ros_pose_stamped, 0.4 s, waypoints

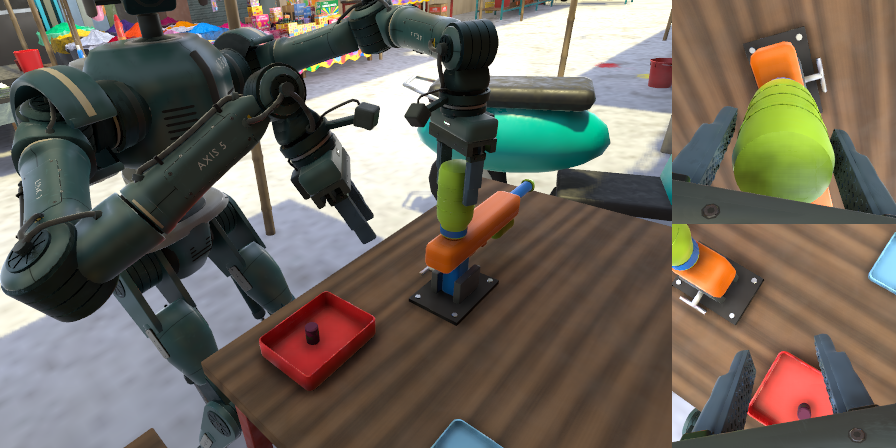R 501 -99 1010, 42 23 -88, 50 -87 1, 46. L 578 66 1006, -1 0 -100, -74 67 1, 69. Base. Camera 752 -552 1313, -48 72 -50, 86 51 -7
right_pose: {position: {x: 0.5010, y: -0.0989, z: 1.0104}, orientation: {x: -0.936, y: -0.252, z: -0.240, w: 0.059}}
right_gripper: {position: 0.0463}
left_pose: {position: {x: 0.5776, y: 0.0662, z: 1.0062}, orientation: {x: 0.407, y: -0.914, z: -0.003, w: 0.004}}
left_gripper: {position: 0.0693}
base: {forward: 0.0000, left: 0.0000, turn_left: 0.000}

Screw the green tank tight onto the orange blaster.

right_pose: {position: {x: 0.5011, y: -0.0990, z: 1.0101}, orientation: {x: -0.936, y: -0.252, z: -0.239, w: 0.059}}
left_pose: {position: {x: 0.5779, y: 0.0665, z: 1.0060}, orientation: {x: 0.620, y: -0.784, z: -0.001, w: 0.003}}
left_gripper: {position: 0.0267}
base: {forward: -0.0001, left: 0.0002, turn_left: 0.000}
